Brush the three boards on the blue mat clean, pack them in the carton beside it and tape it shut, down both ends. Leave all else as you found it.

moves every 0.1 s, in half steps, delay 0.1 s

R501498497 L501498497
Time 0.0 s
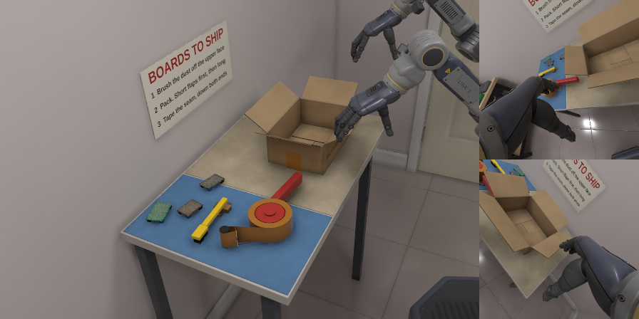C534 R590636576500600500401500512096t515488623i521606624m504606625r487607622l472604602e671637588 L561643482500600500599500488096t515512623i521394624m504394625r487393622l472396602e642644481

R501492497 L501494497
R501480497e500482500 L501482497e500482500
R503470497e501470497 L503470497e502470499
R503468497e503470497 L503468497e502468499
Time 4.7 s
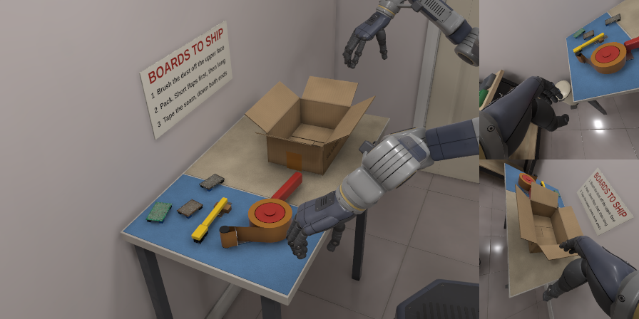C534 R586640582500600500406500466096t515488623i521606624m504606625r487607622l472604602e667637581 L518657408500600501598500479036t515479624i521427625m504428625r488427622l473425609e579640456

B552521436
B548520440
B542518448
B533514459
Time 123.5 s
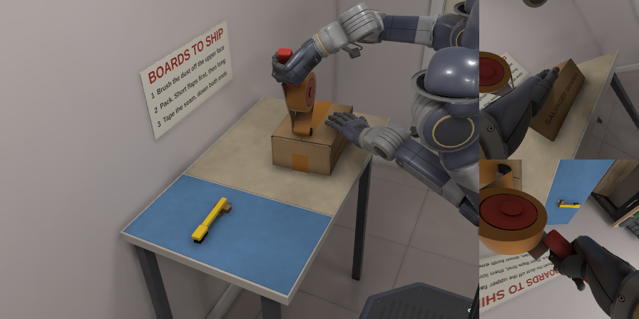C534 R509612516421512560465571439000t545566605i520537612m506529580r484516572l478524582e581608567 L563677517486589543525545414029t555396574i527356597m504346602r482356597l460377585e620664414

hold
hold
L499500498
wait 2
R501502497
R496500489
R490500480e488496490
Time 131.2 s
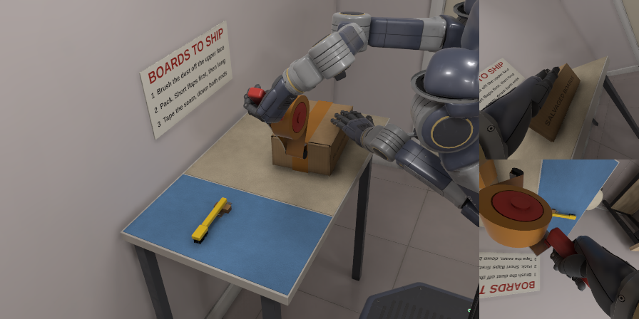C534 R494613478429513569477588460000t541571599i520540613m506529579r485516570l480524582e559595521 L567675513491589544516545412029t556396574i527357597m504347602r482355598l460377585e621664413

R515508501479526506500 L546524412498520501500e532444415
R515506501477526507500 L540534412499516498500r500499498e523442412
R516504503476526505500 L533540413499516498500r500498498e512440412
R517506504476526505500 L530542414498514501500
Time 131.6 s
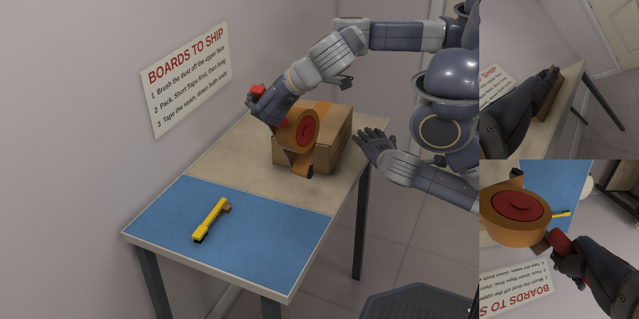C534 R497616478442523578463578450000t541571599i520540613m506529579r485516570l480524582e558597520 L577681494498589546504546411029t556396574i527357597m504347602r483356599l460377585e628652394

R517506504476526505500 L529540419498514501500r500499498
R517506504476526505500 L523532436498510501500r500498498
R515504505474526505500 L514522456498506501500
R515504507474526505500 L509512478
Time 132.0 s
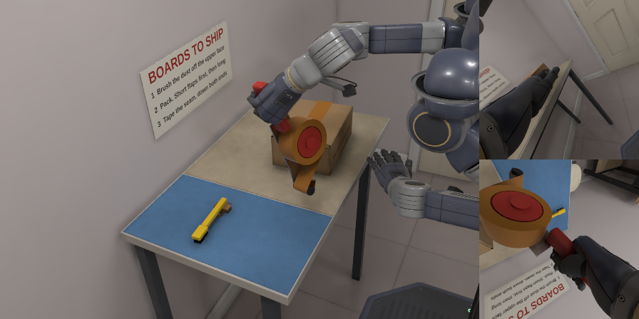C534 R501618479457535583449566445000t541571599i520540613m506529579r485516570l480524582e558600520 L582688479502589546495546411029t556396574i527357597m504347602r483356599l460377585e627639378

R517504506474524505500 L506504493497502499500
R517504504474524504500 Lr500498498
R517506504474526504500
R515506505474526505500
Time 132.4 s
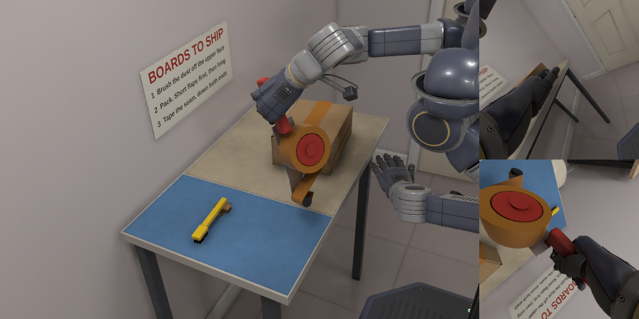C534 R504620481471550582435553445000t541571600i520540613m506529579r485516570l480524582e558603521 L582689477503589545494545411029t556396574i527357597m504347602r483354596l460377585e627637376

R515504505476524505500
R514502503480520503500 Lr500501501
R510500503486514503500
R507498502492506501500
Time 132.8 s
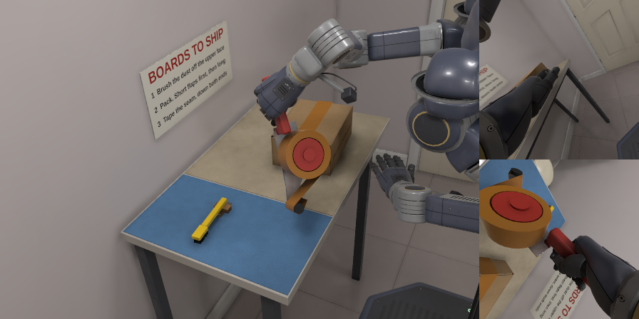C534 R507622481482561577424541449000t541571600i520540613m506529579r485516570l480524582e559606522 L582689477503590545494545411029t556396574i527357597m504347602r483354596l460377585e627637376

Lr500501501
hold
R503498501497500499500
hold
R504496500
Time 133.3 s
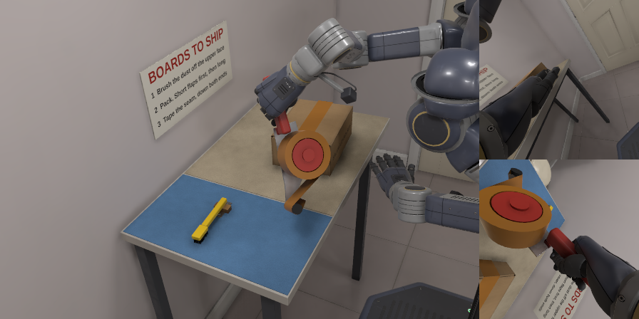C534 R507622481483563576423540450000t541571600i520540613m506529579r485516570l480524582e559607523 L582689477503590545494545411029t556396574i527357597m504347602r483355598l460377585e627637376

hold
L505500502
hold
hold
R503502501494504500500
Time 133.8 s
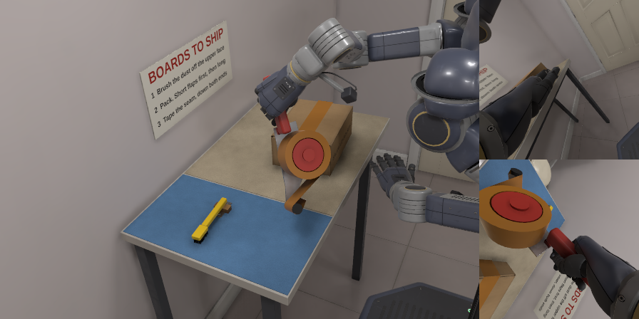C534 R507622481483563576423540450000t541571600i520540613m506529579r485516570l480524582e559607523 L583689477503590544494545411029t556396574i527357597m504347602r483355598l460377585e627637376

R503506501490508502500
R504514500484514502500e502512506
R507520502478520504500e504520511
R506524504474524505500e504524511
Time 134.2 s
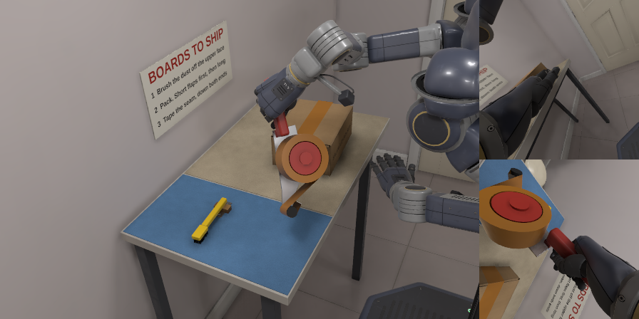C534 R508625481487568572419534453000t541571600i520540613m506529579r485516570l480524582e559609523 L583689477503590544494545411029t556396574i527357597m504347602r483355598l460377585e627637376

R505524502472524506500
R505524502472524506500
R505524502474524505500
R506524504474524505500
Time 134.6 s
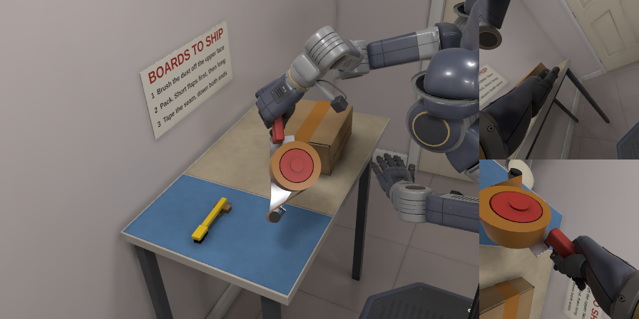C534 R508632482496580560410522464000t541571600i520540613m506529579r485516570l480524582e560615526 L582689477503590544494545411029t556396574i527357597m504347602r483355598l460377585e627637376

R508524504475524507500
R508524504473524508500
R505524502472524506500
R506524504474524505500
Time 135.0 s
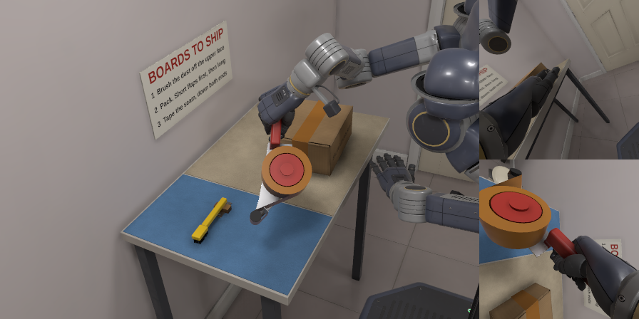C534 R509638482501589545403512478000t541571600i520540613m506529579r485516570l480524583e562622528 L583689477503590544494545411029t556396574i527357597m504347602r483355598l460377585e627637376

R506524504474524505500
R508524504473524508500
R508526504473524508500
R508526505473524508500
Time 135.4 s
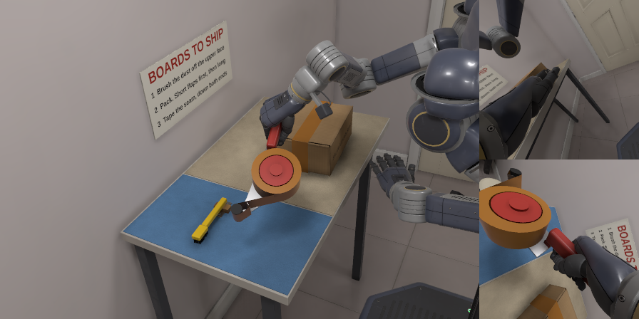C534 R510645482504596528400505495000t541571600i520540613m506529579r485516570l480524583e566630530 L582689477503590544494545411029t556396574i527357597m504347602r483355598l460377585e627637376

R508526505473524508500
R508528504472524506500
R507534506475524507500e528538513
R511554513479520506500e539546519
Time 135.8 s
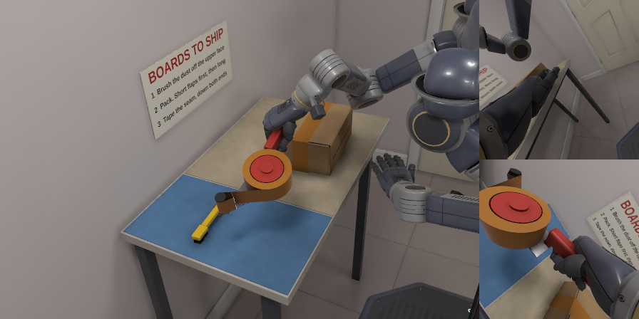C534 R511652482502600509401501513000t541571600i520540613m506529579r485516570l480524583e571639531 L583689477503590544494545411029t556396574i527357597m504347602r483355598l460377585e627637376

R513570518485512506500
R511560517491506504500
R508536510
R506516504
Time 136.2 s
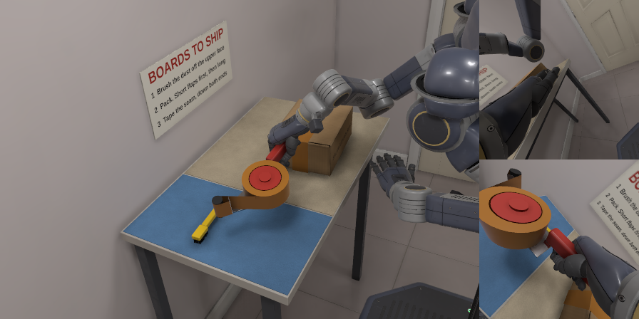C534 R513665485501600500402501521000t541571600i520540613m506529579r485516570l480524583e580649535 L583689477503590544494545411029t556396574i527357597m504347602r483355598l460377585e627637376

hold
hold
hold
R503506501
R502522499
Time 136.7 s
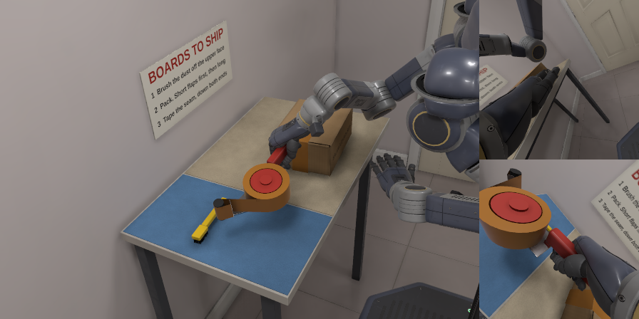C534 R513667485501600501402501521000t541570600i520540613m506529579r485516570l480524583e581651536 L583689477503590544494545411029t556396574i527357597m504347602r483355598l460377585e627637376

R502546499
R503560501
R503556501
R502546499e518514504
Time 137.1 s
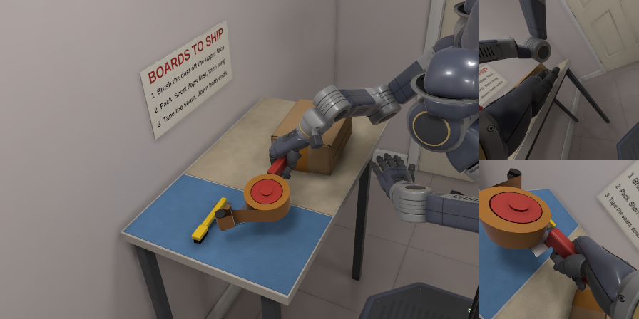C534 R513677485501600501402501521000t541571600i520540613m506529579r485516570l480524583e586655535 L583689477503590544494545411029t556396574i527357597m504347602r483355598l460377585e627637376

R502536499
R503530501497502503500
R502524499
R504518499
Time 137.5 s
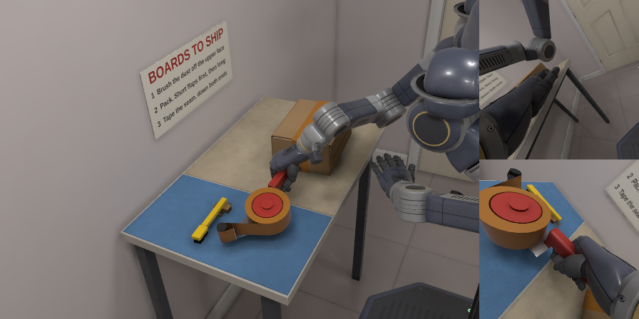C534 R513686485501600501402500522000t541570600i520540613m506529580r485516570l480524583e589658536 L583689477503590544494545411029t556396574i527357597m504347602r483355598l460377585e627637376

R504510499
hold
hold
hold
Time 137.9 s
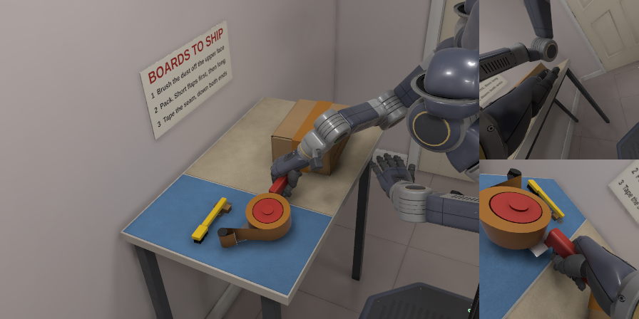C534 R513690485500600501402500522000t541570600i520540613m506529580r485516570l480524583e591659535 L583689477503590544494545411029t556396574i527357597m504347602r483355598l460377585e627637376

hold
Rt496494507i500504504m500501507r501501508l502506505
Rt491473520i499512507m500504510r501503511l501507509
Rt492470520i499512507m500505511r500503511l501507509
Rt494470514i497513506m499506510r499505511l501508508
R503502501502498499500t494468508i497513505m499506510r500505511l501509508
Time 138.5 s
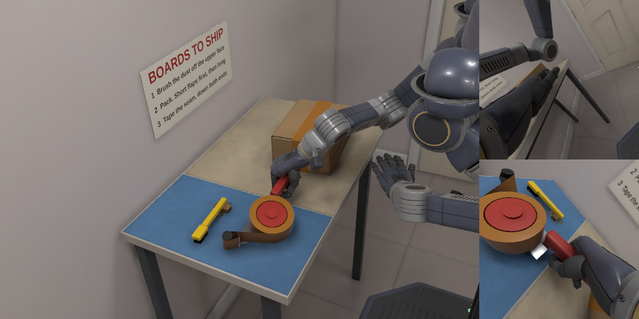C534 R513689485500600500402500522000t534551617i519550619m506532589r486519580l478530591e591659535 L583689477503590544494545411029t556396574i527357597m504347602r483355598l460377585e627637376

Rt492471505i499514504m499507510r501506511l501509507
Rt491472503i501512503m500508510r503507511l500510507
Rt490477500i502512502m500508509r503508510l498508505
Ri502511501m500509509r503508510l494509505
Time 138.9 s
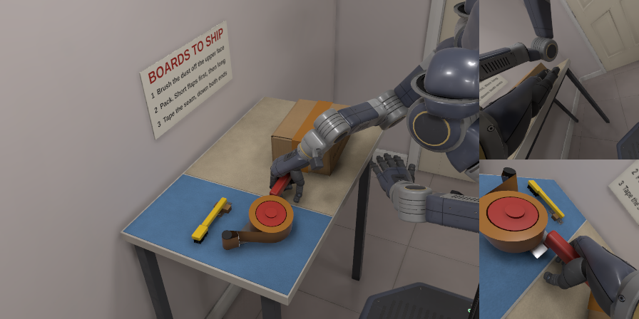C534 R513690485500600501402500521022t526516625i518565625m505540601r487526594l477541600e591659535 L583689477503590544494545411029t556396574i527357597m504347602r483355598l460377585e627637376

Ri501510500m499510508r501509509l495510505
Ri501510500m500510508r500510509l494510504
Ri500510499m499511507r500510509l494511504
Rt500499500i500507500m500512507r499511508l495511503
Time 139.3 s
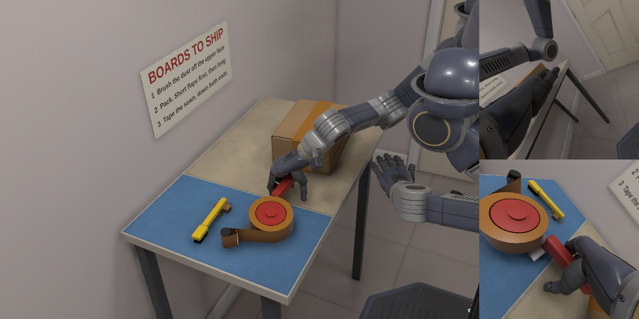C534 R513690485500600501402500521048t519501624i519578626m505551612r490537607l471553606e591659535 L583689477503590544494545411029t556396574i527357597m504347602r483355598l460377585e627637376

Rm500512506r500512507l495512502
Rm500513505r501512507l496512501
Rm499513505r502513506l498510501
Rt500501500m499514504r503513505
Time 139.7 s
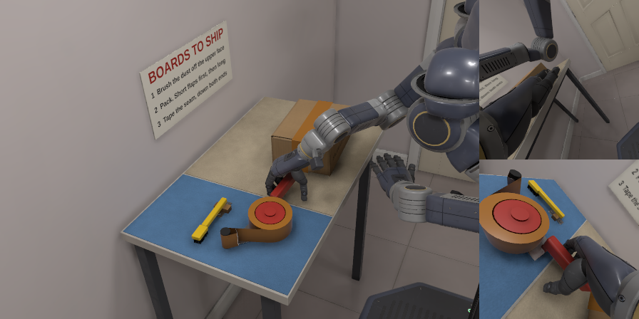C534 R513690485500600501402500521060t519500624i520585625m505566620r489552617l464567609e591659535 L583689477503590544494545411029t556396574i527357597m504347602r483355598l460377585e627637376

Rm499512503r504514504l501505501
R502494499t499502500i501500500m500510503r501514503l502504500
R502480499t498501500m500507502r497511501l502505500
R502464499t498501500m500504501r496508499l502505500
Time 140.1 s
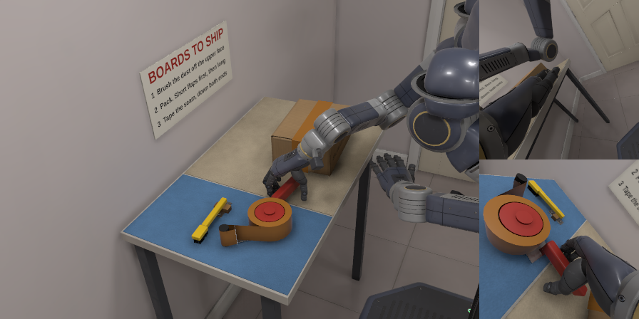C534 R513689485500600501402500521067t519501624i520585625m504582625r493569623l464575610e591659535 L583689477503590544494545411029t556396574i527357597m504347602r483355598l460377585e627637376

R504450500r496508499l502504500
R509440501t499501500r498509499l503503500
R518428502r498509499l503503500
R529418504l503503500e475476507
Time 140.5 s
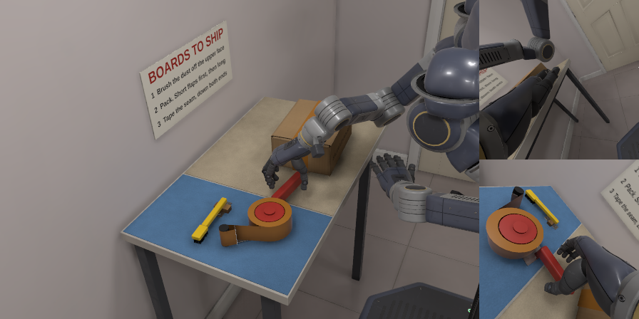C534 R514679485500600501402500521068t517502624i520585626m504586626r488580622l467580610e587656536 L583689477503590544494545411029t556396574i527357597m504347602r483355598l460377585e627637376

R537412503l503503500e473472508
R543408507l502503500e472470506
R549410518500498500500l501504499
R552418532500496500500
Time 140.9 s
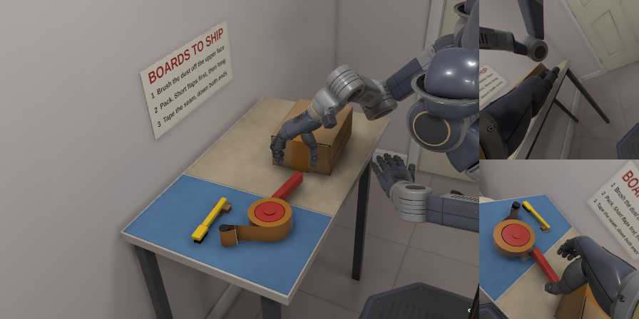C534 R521660486500600501402500521068t517502624i520585626m504586626r487586622l471584610e582651537 L583689477503590544494545411029t556396574i527357597m504347602r483355598l460377585e627637376

R556434552499492498500
R556454571501486497500l500501500
R555472584502484499500e544510556
R553486589500484500500e562506573
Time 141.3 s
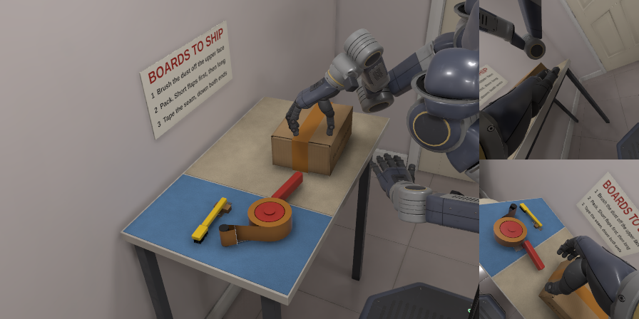C534 R533646497500600501401500515068t517502624i520585626m504586626r487586622l471587609e583649543 L583689477503589545494545411029t556396574i527357597m504347602r483355598l460377585e627637376

R551494592499484498500e577496591
R550498592499482498500e591486594
R549498591500482500500e606482589
R549498591500484500500e616478576
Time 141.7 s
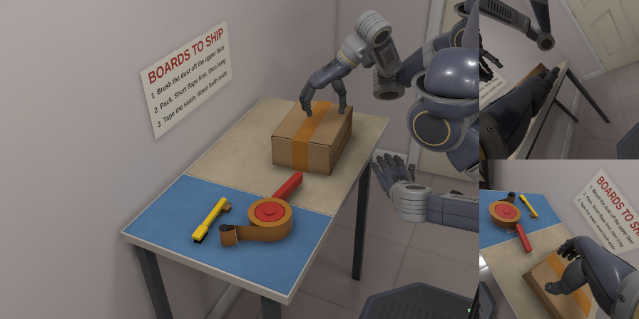C534 R543644517500600500400500502068t517502624i520585626m504586626r487586622l471587609e600649562 L583689477503590544494545411029t556396574i527357597m504347602r483355598l460377585e627637376

R551498592499484498500e617490550
R551498592499484498500e603508519
R549498591500484500500e590516500
R547496591500484500500
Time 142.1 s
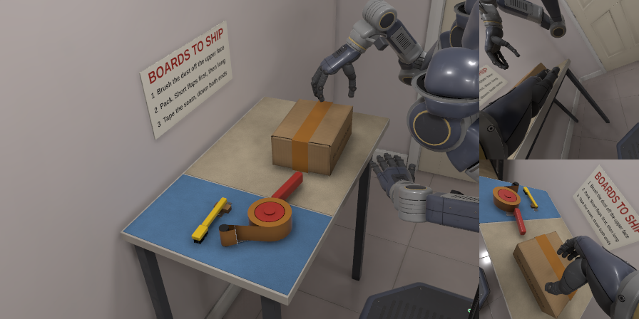C534 R554644538500600500401500489068t517502624i520585626m504586626r487586622l471587609e624647573 L583689477503590544494545411029t556396574i527357597m504347602r483355598l460377585e627637376

R547496591500482500500e577496501
R549498591502482499500e574486504
R549498591502484499500e560486501
R548498589500484500500e557478504
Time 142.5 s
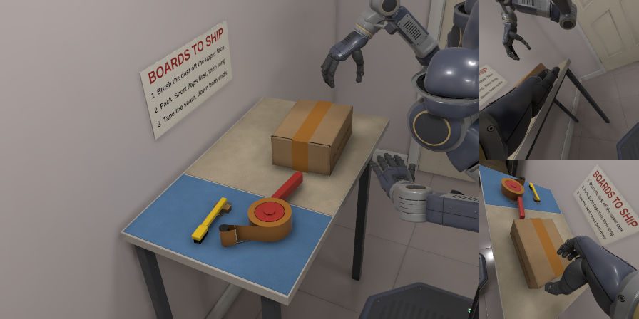C534 R564643558499600500403499476068t517502624i520585626m504586626r487586622l471587609e642647573 L583689477503590544494544411029t556396574i527357597m504347602r483355598l460377585e627637376

R546498588500482500500e553470510
R542498578502484499500e538472509
R532498556502488499500e529474508
R519498533e524474508
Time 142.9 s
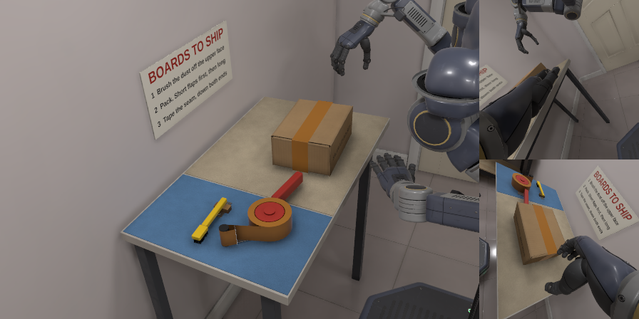C534 R574643577499600500407499464068t517502624i520585626m504586626r487586622l471587609e652642574 L583689477503590544494544411029t556396574i527357597m504347602r483355598l460377585e627637376

R507498514e515484505
hold
hold
hold
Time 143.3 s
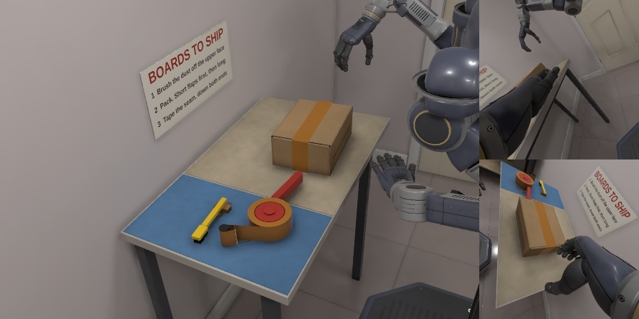C534 R577643582499600500408499462068t517502624i520585626m504586626r487586622l471587609e656639575 L583689477503590544494544411029t556396574i527357597m504347602r483355598l460377585e627637376

hold
R500500496
R498500494
hold
R500498496500498500500
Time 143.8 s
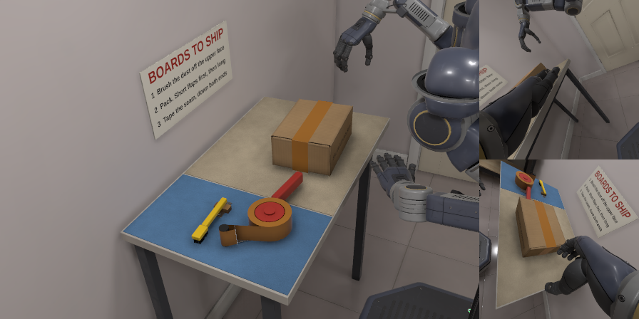C534 R576643582499600500407499462068t517502624i520585626m504586626r487586622l471587609e656639575 L583689477503590544494544411029t556396574i527357597m504347602r483355598l460377585e627637376

R501498497
hold
hold
hold
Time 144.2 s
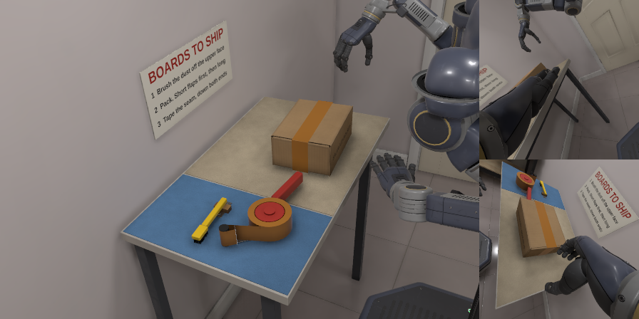C534 R576643582499600500408499461068t517502624i520585626m504586626r487586622l471587609e655639575 L583689477503590544494544411029t556396574i527357597m504347602r483355598l460377585e627637376

hold
hold
hold
hold
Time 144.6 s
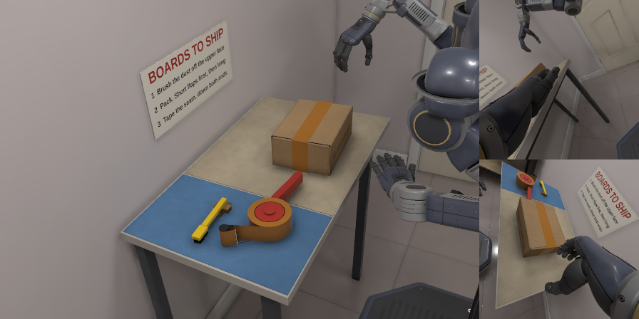C534 R576643582499600500408499461068t517502624i520585626m504586626r487586622l471587609e655639575 L583689477503590544494544411029t556396574i527357597m504347602r483355598l460377585e627637376

hold
hold
hold
hold
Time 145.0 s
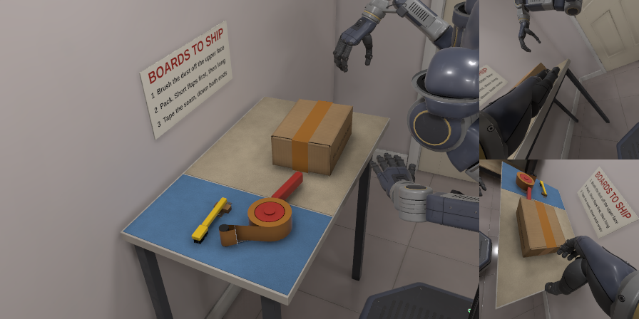C534 R576643582499600500408499461068t517502624i520585626m504586626r487586622l471587609e655639575 L583689477503590544494544411029t556396574i527357597m504347602r483355598l460377585e627637376

done
